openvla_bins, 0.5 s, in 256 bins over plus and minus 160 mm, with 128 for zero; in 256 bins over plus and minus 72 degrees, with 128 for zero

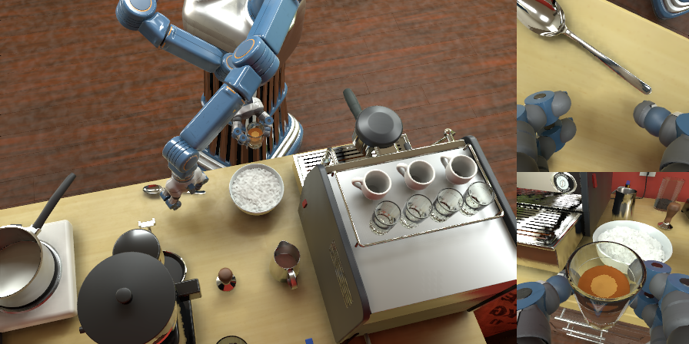R -10 -113 1470, 37 92 -8, -91 35 -20, 44, tips 0 -33 116, 15 33 117, -15 34 117. L -211 61 1433, -8 49 87, 79 -50 35, 54, tips 0 39 110, 15 -37 111, -15 -37 111. Camera 1357, 3 -46 -89

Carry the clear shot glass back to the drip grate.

128 128 128 128 128 128 66 128 128 128 128 128 128 128 128 128 132 116 131 128 165 187 120 128 128 128 128 128 128 128 128 128
